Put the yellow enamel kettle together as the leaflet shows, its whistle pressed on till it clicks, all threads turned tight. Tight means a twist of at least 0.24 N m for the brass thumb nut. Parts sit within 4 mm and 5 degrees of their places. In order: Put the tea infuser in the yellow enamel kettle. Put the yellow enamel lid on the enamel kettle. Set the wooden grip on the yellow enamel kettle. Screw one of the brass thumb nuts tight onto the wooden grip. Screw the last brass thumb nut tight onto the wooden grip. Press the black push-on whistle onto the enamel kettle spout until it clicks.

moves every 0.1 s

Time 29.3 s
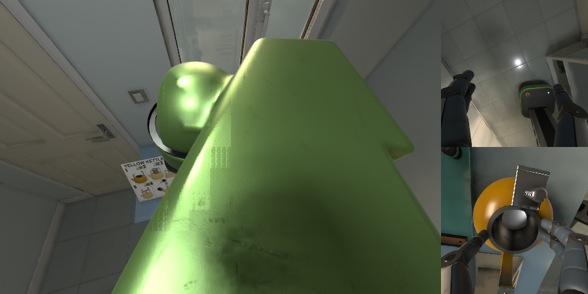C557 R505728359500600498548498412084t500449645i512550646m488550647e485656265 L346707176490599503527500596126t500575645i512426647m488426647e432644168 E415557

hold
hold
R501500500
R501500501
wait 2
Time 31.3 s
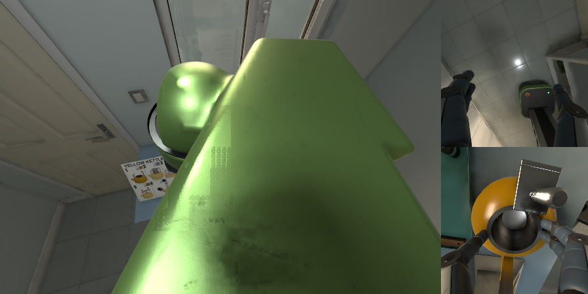C557 R505731359500600498548499412084t500448645i512550646m488550647e485656266 L346707176490599503527500596126t500575645i512426647m488426647e432644168 E415557

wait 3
R501500499t500507500i500495500m500496500
Rt500503500i500498500m500499500
Rt500499500i500501500m500501500
Rt500498500i500502500m500502500
Rt500497500i500503500m500503500
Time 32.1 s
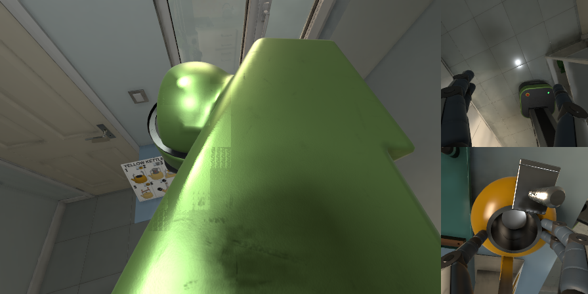C557 R505731359500600498548498412088t500446645i512551646m488551647e485656265 L346707176490599503527500596126t500575645i512426647m488426647e432644168 E415557

Rt500496500i500504500m500504500
Rt500495500i500506500m500506500
hold
hold
hold
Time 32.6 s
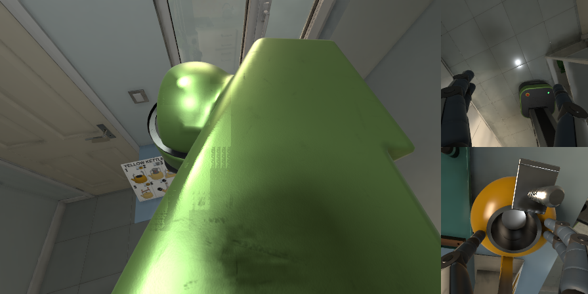C557 R505731359500600498548498412099t500441645i512557646m488557647e485656265 L346707176490599503527500596126t500575645i512426647m488426647e432644168 E415557

hold
hold
R501491500
R501481501
R501467501
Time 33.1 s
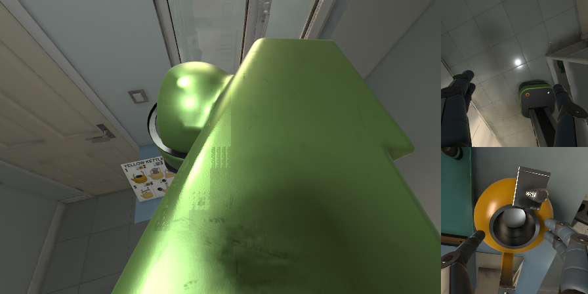C557 R505727359500600498548498412099t500441645i512557646m488557647e485656265 L345707176490599503527500596126t500575645i512426647m488426647e432644168 E415557

R501457501
R501450505
R501450511500500499500t500505500i500495500m500496500
R502459524501499498500t500513500i500487500m500488500
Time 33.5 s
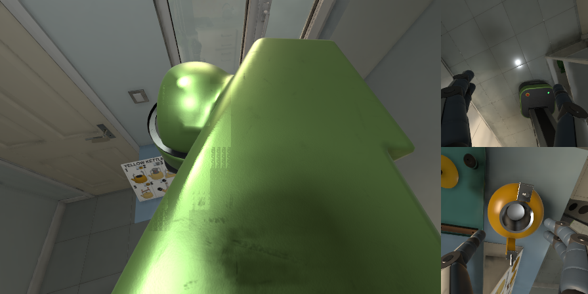C557 R505709362501600499548499412095t500444645i512555646m488555647e485656265 L346707176490599503527500596126t500575645i512426647m488426647e432644169 E415557

R502470538502499496500t500513500i500487500m500488500
R503483551503498495500t500513500i500487500m500488500
R503491560504498494500t500513500i500487500m500488500
R503497564505498494500t500512500i500488500m500488500
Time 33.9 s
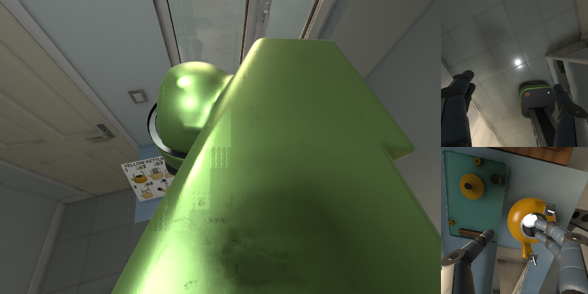C557 R506703380508600503550498413062t500460645i512539646m488540647e490658278 L345707176490599503527500596126t500575645i512426647m488426647e432644168 E415557

R502499564505498494500t500512500i500488500m500488500
R502503562505497494500t500503500i500497500m500497500
R503508560505497494500t500513497i500490498m500490498
R503519555505498495500t500502500i500498500m500498500
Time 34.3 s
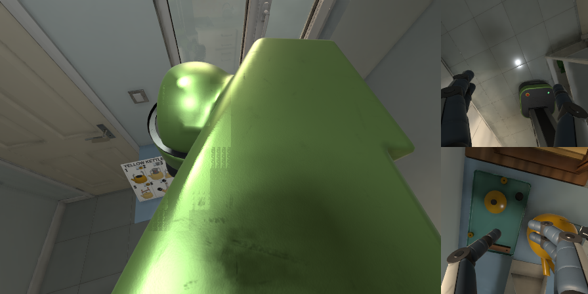C557 R507705403515599508553499415040t500472644i512529646m488530646e494658296 L345707176490599503527500596126t500575645i512426647m488426647e432644168 E415557

R503529550504498495500t500512497i500490498m500490498
R502540544504498496500t500497502i500501501m500500501
R501545537504498496500
R500548527503499497500t500494502
